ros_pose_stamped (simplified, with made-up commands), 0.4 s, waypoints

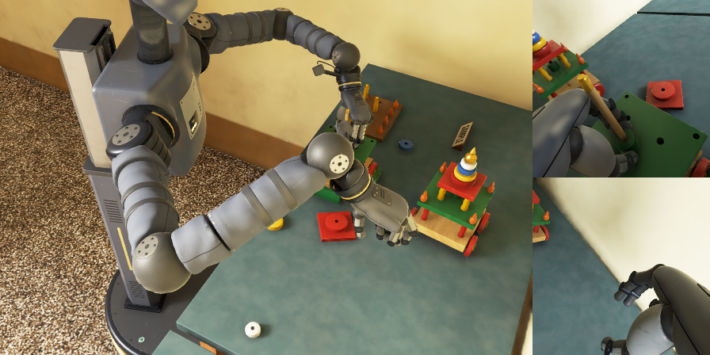R 559 -351 328, 0 0 -100, 100 0 0, 48, tips 15 16 124, 23 78 125, 6 79 125, -10 40 66, -21 39 59. L 491 106 140, -20 -25 -95, -66 75 -5, 24, tips 14 -26 124, 23 -66 125, 7 -65 126, -10 -43 56, -22 -42 51. Base. Camera 447 -990 1101, -10 69 -71, 99 15 0
right_pose: {position: {x: 0.5590, y: -0.3506, z: 0.3276}, orientation: {x: -0.707, y: -0.707, z: 0.000, w: 0.000}}
right_gripper: {position: 0.0478}
right_thumb: {thumb_x: 0.0152, thumb_y: 0.0156, thumb_z: 0.1242}
right_index: {index_x: 0.0234, index_y: 0.0783, index_z: 0.1253}
right_middle: {middle_x: 0.0060, middle_y: 0.0786, middle_z: 0.1249}
right_ring: {ring_x: -0.0097, ring_y: 0.0401, ring_z: 0.0664}
right_little: {little_x: -0.0212, little_y: 0.0392, little_z: 0.0594}
left_pose: {position: {x: 0.4914, y: 0.1059, z: 0.1399}, orientation: {x: 0.345, y: -0.925, z: 0.081, w: 0.138}}
left_gripper: {position: 0.0243}
left_thumb: {thumb_x: 0.0144, thumb_y: -0.0260, thumb_z: 0.1245}
left_index: {index_x: 0.0229, index_y: -0.0659, index_z: 0.1253}
left_middle: {middle_x: 0.0067, middle_y: -0.0648, middle_z: 0.1258}
left_ring: {ring_x: -0.0101, ring_y: -0.0433, ring_z: 0.0558}
left_little: {little_x: -0.0216, little_y: -0.0416, little_z: 0.0506}
base: {forward: 0.0000, left: 0.0000, turn_left: 0.000}

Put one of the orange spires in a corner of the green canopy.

right_pose: {position: {x: 0.5590, y: -0.3506, z: 0.3277}, orientation: {x: -0.707, y: -0.707, z: 0.000, w: 0.000}}
right_gripper: {position: 0.0480}
right_thumb: {thumb_x: 0.0153, thumb_y: 0.0155, thumb_z: 0.1242}
right_index: {index_x: 0.0234, index_y: 0.0783, index_z: 0.1252}
right_middle: {middle_x: 0.0060, middle_y: 0.0778, middle_z: 0.1254}
right_ring: {ring_x: -0.0098, ring_y: 0.0409, ring_z: 0.0661}
right_little: {little_x: -0.0207, little_y: 0.0392, little_z: 0.0594}
left_pose: {position: {x: 0.4912, y: 0.1057, z: 0.1398}, orientation: {x: 0.345, y: -0.925, z: 0.082, w: 0.138}}
left_gripper: {position: 0.0360}
left_thumb: {thumb_x: 0.0144, thumb_y: -0.0215, thumb_z: 0.1245}
left_index: {index_x: 0.0233, index_y: -0.0720, index_z: 0.1253}
left_middle: {middle_x: 0.0067, middle_y: -0.0723, middle_z: 0.1258}
left_ring: {ring_x: -0.0101, ring_y: -0.0423, ring_z: 0.0603}
left_little: {little_x: -0.0217, little_y: -0.0400, little_z: 0.0552}
